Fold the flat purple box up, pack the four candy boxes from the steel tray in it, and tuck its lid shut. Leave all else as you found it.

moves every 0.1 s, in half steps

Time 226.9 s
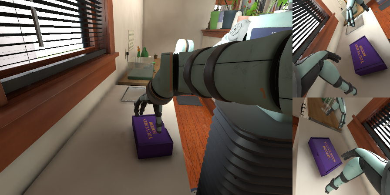C523 R525557414499600499418499443081t513489603i518589604m503590605e576546484 L506557348498600504557505418080t512510603i518411604m503410605e548496263

R492480569501496498500 L553480434493482496500
R495484560e527480534 L548484444493484496500
R498490534 L528490468495490497500
hold
hold
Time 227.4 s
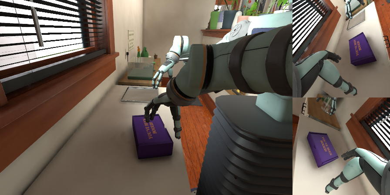C523 R524554424500600499418500442081t513489603i518589604m503590605e582541492 L514554338500600501565501424080t512510603i518411604m503410605e558490256

hold
L502498499
hold
R504496499
hold
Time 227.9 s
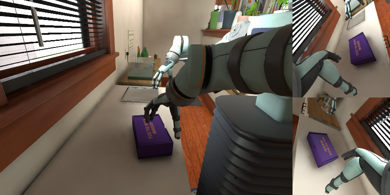C523 R524554424500600499418500442081t513489603i518589604m503590605e581541492 L514554338500600500565500424080t512510603i518411604m503410605e558490256

hold
hold
hold
R502498499
hold
